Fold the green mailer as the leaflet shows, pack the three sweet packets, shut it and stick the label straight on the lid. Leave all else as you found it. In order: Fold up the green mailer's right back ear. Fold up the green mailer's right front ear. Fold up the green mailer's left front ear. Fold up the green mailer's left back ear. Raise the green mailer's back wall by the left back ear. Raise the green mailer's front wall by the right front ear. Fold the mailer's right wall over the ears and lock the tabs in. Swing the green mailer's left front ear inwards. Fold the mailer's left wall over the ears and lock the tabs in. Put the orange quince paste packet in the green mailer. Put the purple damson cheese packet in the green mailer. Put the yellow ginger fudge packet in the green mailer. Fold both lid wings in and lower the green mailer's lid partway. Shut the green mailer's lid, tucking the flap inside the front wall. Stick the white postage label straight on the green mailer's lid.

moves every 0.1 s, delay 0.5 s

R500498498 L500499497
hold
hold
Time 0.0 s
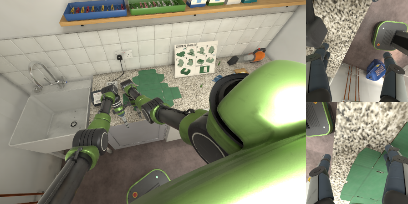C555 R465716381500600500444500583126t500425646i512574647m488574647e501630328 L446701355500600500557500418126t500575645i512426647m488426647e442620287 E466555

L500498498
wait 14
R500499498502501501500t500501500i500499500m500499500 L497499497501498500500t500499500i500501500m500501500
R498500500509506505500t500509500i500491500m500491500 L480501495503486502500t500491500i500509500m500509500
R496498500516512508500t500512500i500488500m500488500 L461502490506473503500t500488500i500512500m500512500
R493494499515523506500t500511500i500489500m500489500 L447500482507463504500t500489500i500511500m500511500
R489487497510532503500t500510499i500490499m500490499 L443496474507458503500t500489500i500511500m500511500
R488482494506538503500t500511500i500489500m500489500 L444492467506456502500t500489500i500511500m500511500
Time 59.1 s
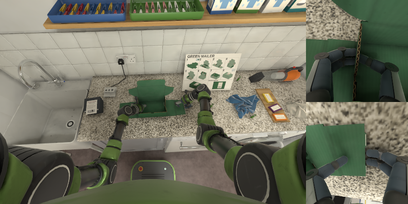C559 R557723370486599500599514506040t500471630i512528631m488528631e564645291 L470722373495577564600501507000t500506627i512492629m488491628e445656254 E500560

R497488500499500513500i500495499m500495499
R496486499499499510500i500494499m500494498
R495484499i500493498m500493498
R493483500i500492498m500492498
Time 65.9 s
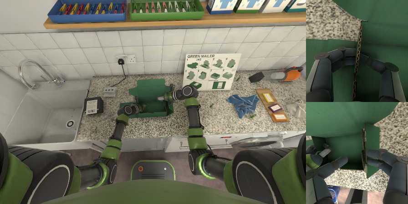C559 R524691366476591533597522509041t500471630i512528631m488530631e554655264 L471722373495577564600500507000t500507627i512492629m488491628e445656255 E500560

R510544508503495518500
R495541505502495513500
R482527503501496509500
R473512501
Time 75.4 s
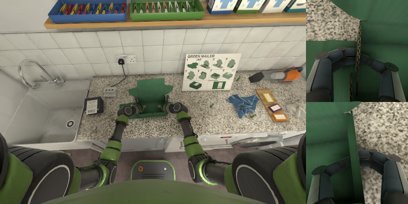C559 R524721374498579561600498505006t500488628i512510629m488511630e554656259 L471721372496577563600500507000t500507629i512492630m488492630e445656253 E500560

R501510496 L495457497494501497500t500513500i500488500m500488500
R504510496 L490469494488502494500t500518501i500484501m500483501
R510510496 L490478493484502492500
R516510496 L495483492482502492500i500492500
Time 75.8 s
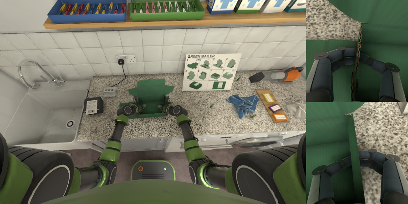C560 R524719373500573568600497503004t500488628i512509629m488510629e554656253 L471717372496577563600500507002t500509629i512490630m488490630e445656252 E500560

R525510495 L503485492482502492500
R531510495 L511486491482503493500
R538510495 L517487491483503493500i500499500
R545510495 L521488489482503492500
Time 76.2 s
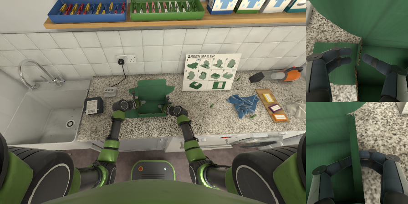C559 R525719373501573569600497503004t500489628i512509629m488509629e554656253 L469704371500582558600497506028t500523629i512478631m488478631e445656251 E500560

R550510496 L525490490482503492500t500501500
R553509496 L527492490482503492500
R556509497 L529496490482503493500
R557509497 L530500491483502494500
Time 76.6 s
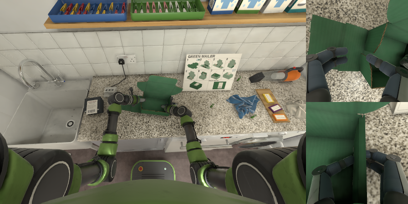C560 R533719372501573569600497502004t500488628i512511631m488507629e555656252 L470699367509591540599488505039t500529630i512473631m488472631e446656258 E500560

R557509497 L532506491486502496500
R556509497 L533511493489501497500
R554508497 L534517493492501498500
R551506497i500483490m500494496 L532519495495501499500
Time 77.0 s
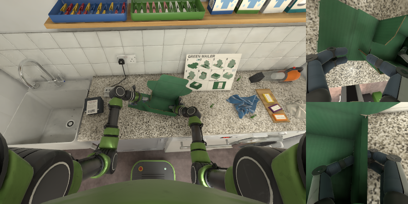C559 R548719371501573569600497501004t500488628i512512631m488507629e556656251 L478696364519596521598480505040t500529629i512472631m488472631e446655265 E500560

R547506497 L530521495497501500500t500499500
R542506497 L528521496499500501500
R536506498 L523522497500500502500
R530506498 L518523497
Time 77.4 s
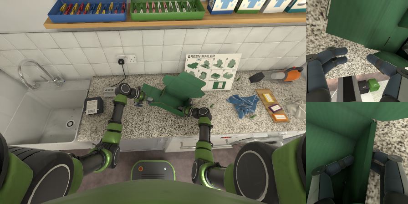C560 R565720370500572570600498502007t500487629i512515633m488505628e557656252 L488698360524597505597476506040t500530629i512472631m488472631e447653270 E500560

R523506499 L510524498500500502500
R517506499 L504523498500500502500
L500517499
hold
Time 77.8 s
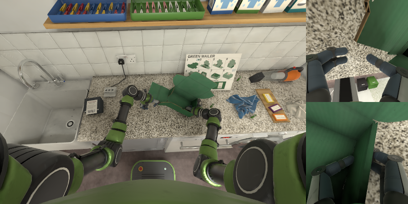C560 R579720370499571571600499502007t500486629i512516633m488505628e560656256 L497705359524597501597476507040t500529629i512472631m488472631e450653272 E500560

hold
hold
hold
hold
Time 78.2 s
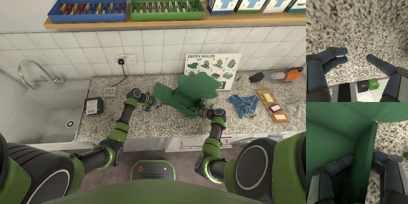C560 R586720369499571571600499502007t500486629i512516633m488505628e562655259 L500713358522598501597478507039t500529629i512472631m488472631e451652273 E500560

L502500499
L502500500
hold
L502500500
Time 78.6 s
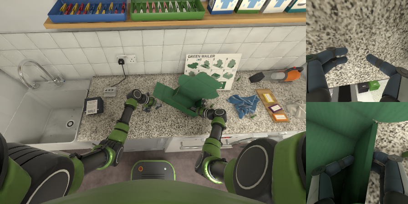C560 R586720369500571571600499501007t500486629i512516633m488505628e562655259 L500714358521598501597479506039t500529629i512472631m488472631e451652273 E500560

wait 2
R503507499
R503508499
R503509499
R503510499
hold
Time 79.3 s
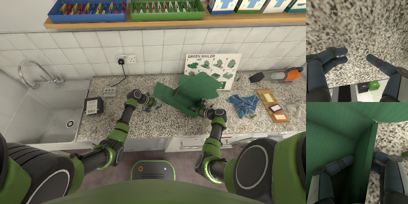C560 R586720369500571571600499501007t500486629i512516633m488505628e562655259 L500714358521598501597479506039t500529629i512472631m488472631e451652273 E500560

hold
hold
hold
L508489485504500502500
L514479470507499503500
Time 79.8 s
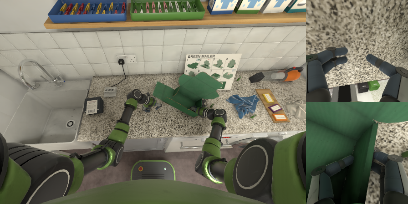C560 R587720370500571571600499502007t500486629i512516633m488505628e563655260 L500714358521598501597479506039t500529629i512472631m488472631e451652274 E500560

L519472458509499503500
L522470454509499503500
L527474453509500503500
L532479454509500503500
R502509500 L536485456508500503500
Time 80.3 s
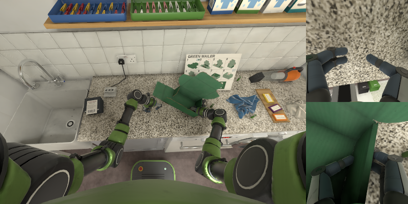C560 R587720369499571571600499502007t500486629i512516633m488505628e563655259 L501713356520598503598479506039t500529629i512472631m488472631e451653272 E500560

R501508500506498497500 L539489457507500503500
R501507500 L542492457506499503500
R500506500 L541494460506500502500
R500505500506498498500 L530496471505500501500
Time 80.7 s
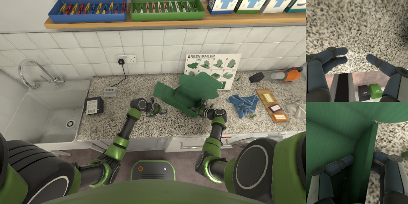C559 R587720370499570571600499502007t500486629i512516633m488505628e563655260 L508704342517598514598483505039t500529629i512472631m488472631e449656256 E500560

R499504500
R499503500507498498500
R499503500
R499502500
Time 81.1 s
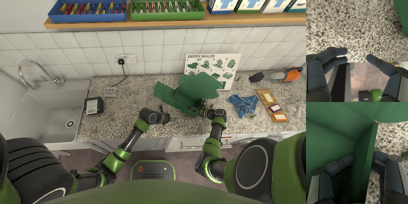C559 R586720370500570571600499502007t500486629i512516633m488505628e562655260 L520700328513597522599486504039t500529629i512472631m488472631e445656247 E500560

R499502500506498498500
R498501501506498498500
R498501501506499498500
R498500501506499498500
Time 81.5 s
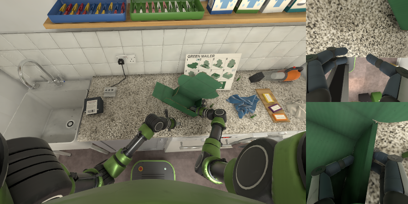C560 R585719370499570572600499502007t500486629i512516633m488505628e562655259 L525699322512596526599487504039t500529629i512472631m488472631e442656245 E500560

R498500500506499498500
R498500501
R498500501
R499500501505499499500
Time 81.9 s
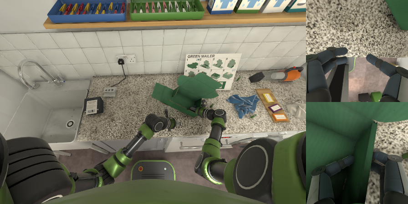C560 R585719370499568573600499503007t500486629i512516633m488505628e561655259 L525699322512596525599486504039t500529629i512472631m488472631e442656245 E500560

hold
hold
hold
hold
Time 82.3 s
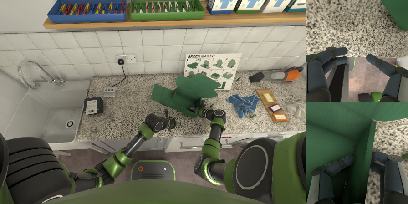C560 R584718370499567574600498503007t500487629i512515633m488505628e561655258 L525699322512596525599486504039t500529629i512472631m488472631e442656245 E500560

hold
hold
L499500499
hold
hold
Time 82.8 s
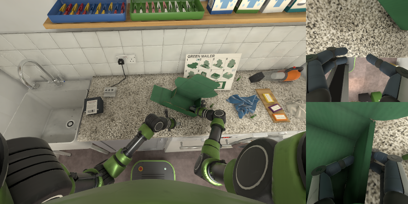C560 R584718370499566575600498503006t500487629i512515633m488505628e560655257 L525699322512596525599486504039t500529629i512472631m488472631e442656245 E500560

hold
R500501500511499498500
R500500499517499496500
R501501499516497494500
R501504500511495492500
R501506501506492491500
R502507502504491489500
R503508501503490488500
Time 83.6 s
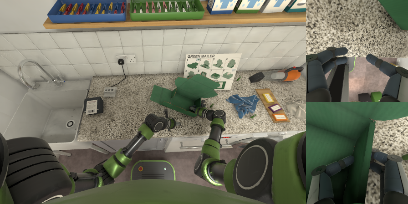C560 R584717370499565576600498504006t500487629i512515633m488505628e560655257 L525699322512596525599486504039t500529629i512472631m488472631e442656245 E500560

R504508500502489487500
R504509499502488487500
R505510499502488487500
R505511498502488487500
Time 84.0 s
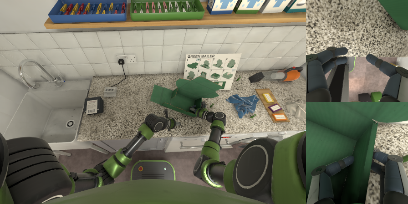C559 R584716370499558581599492508007t500486629i512516633m488505628e560656257 L525699322512596526599486504039t500529629i512472631m488472631e443656246 E500560

R504512498502489488500
R504512498503490490500
R504512498504491492500
hold
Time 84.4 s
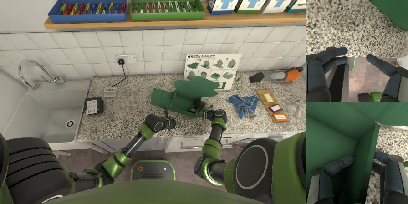C560 R585716370497562579597482518008t500486629i512518634m488505628e561655258 L525699322512596525599486504039t500529629i512472631m488472631e443656245 E500560

hold
hold
hold
hold
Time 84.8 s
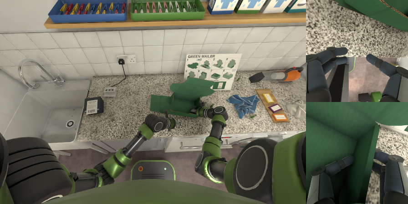C559 R586717370497566575592472528008t500486629i512518634m488505628e563655260 L525699322512596525599486504039t500529629i512472631m488472631e443656245 E500560

R502508498
R501507498
R500505498
R500504498
